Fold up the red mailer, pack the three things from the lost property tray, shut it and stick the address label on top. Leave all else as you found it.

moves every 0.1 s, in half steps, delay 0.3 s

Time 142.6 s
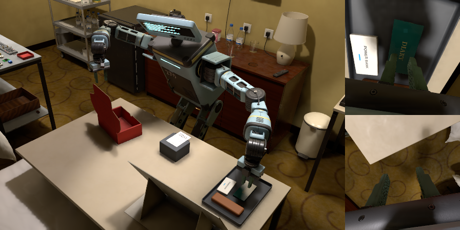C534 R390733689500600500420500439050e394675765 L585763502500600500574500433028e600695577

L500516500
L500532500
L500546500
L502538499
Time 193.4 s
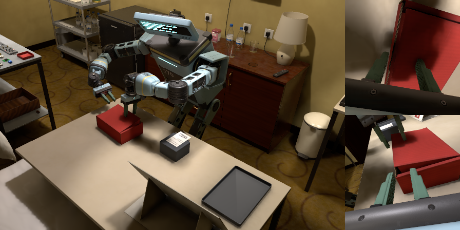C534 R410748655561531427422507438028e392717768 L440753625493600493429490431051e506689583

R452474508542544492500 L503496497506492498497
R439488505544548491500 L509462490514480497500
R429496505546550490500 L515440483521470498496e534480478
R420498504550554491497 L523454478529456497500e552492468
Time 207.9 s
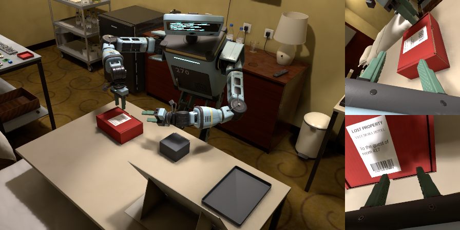C534 R423745638500600500429500571057e402680708 L463737600410521538535587535060e585727605

R418470588
R449482556
hold
hold
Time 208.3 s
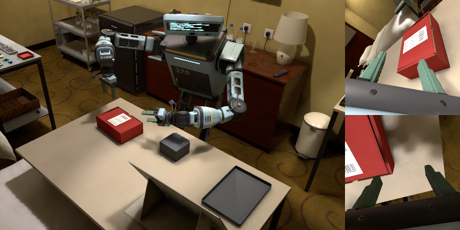C534 R405738658500600500429500571080e396679731 L463737599410521538535587535060e585727605

R500500498
R500500500500500500500
hold
hold
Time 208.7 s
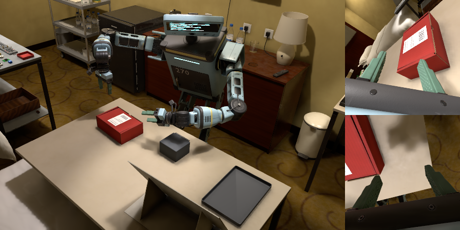C534 R401736662500600500429500571080e395680739 L463737599410521538535587535060e585727605

hold
R500500500
hold
hold
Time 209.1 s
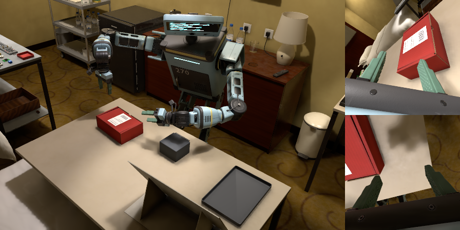C534 R400736662500600500429500571080e395680739 L463737600410521538535587535060e585727605

hold
hold
hold
hold
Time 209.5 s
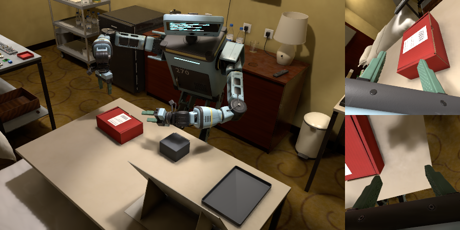C534 R400736663500600500429500571080e395680739 L463737600410521538535587535060e585727605

hold
hold
hold
hold
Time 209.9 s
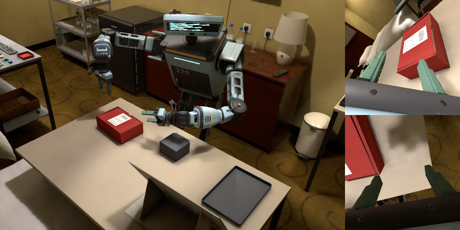C534 R400736663500600500429500571080e395680739 L463737600410521538535587535060e585727605

done
